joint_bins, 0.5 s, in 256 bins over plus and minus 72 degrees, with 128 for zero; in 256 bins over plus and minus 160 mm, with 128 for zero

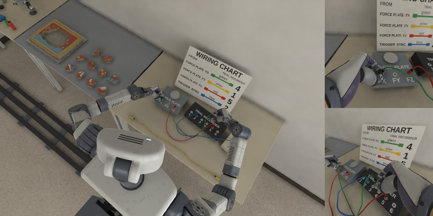R joints 32 18 -22 83 63 -66 11, 605 -62 944, -22 62 -76, 94 34 1, 1, tips 14 36 124, 16 57 126, 7 45 63, -10 43 57, -22 42 52. L joints 11 49 -29 93 52 -32 49, 565 275 841, 15 -61 -78, -96 -29 3, 0, tips 15 -36 124, 17 -55 126, 6 -45 62, -10 -43 56, -22 -41 51. Torso joints 771. Base. Camera 12 -135 2087, 36 26 -90, 61 -79 2

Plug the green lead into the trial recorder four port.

124 127 127 123 126 134 126 0 128 128 128 128 128 128 128 128 128 128 128 128 128 128 128 126 137 133 137 132 124 132 34 127 144 131 126 111 131 128 129 132 128 129 131 128 130 131 128 128 128 128
